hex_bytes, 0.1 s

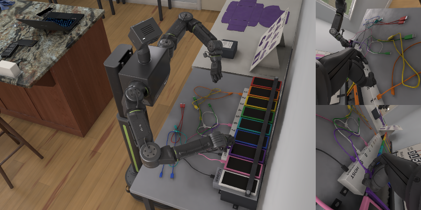R 204 1271 910, 25 96 -9, 39 -1 92, 0, tips 16 29 89, 16 47 90, 6 37 52, -9 36 47, -18 35 43. L 219 1229 1374, 32 94 -14, 39 0 92, 16, tips 14 -19 91, 14 -59 92, 5 -37 62, -8 -34 55, -18 -33 50. Base. Camera 1370, -8 71 70, 99 11 0

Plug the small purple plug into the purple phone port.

7F78048037E17FE809FE1800800800800800800800800800800800800800800800800800800800800800CE1800800800800800800800800800800800800800800800800800800
